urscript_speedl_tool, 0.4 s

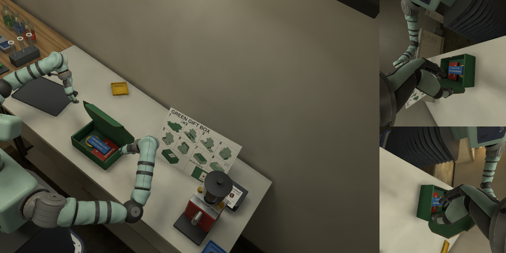R -52 1275 829, 3 87 50, -98 11 -14, 30, tips 12 18 104, 18 61 106, 4 61 105. L -355 1226 1084, 34 93 13, -32 -1 95, 31, tips 13 -18 104, 17 -61 105, 4 -61 105. Base. Camera 2316, 15 77 62, 98 -19 0

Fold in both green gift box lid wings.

speedl(in_tool([-0.114, -0.058, 0.045, -0.03, -0.37, -0.60]), a=5) # right
rq_move(158) # right
set_thumb([0.000, 0.000, 0.000]) # right
set_index([0.000, 0.000, 0.000]) # right
set_middle([0.000, 0.000, 0.000]) # right
speedl(in_tool([-0.004, 0.026, 0.077, -0.03, -0.70, 0.95]), a=5) # left
rq_move(158) # left
set_thumb([0.000, 0.000, 0.000]) # left
set_index([0.000, 0.000, 0.000]) # left
set_middle([0.000, 0.000, 0.000]) # left
set_base([0.000, 0.000, 0.000])
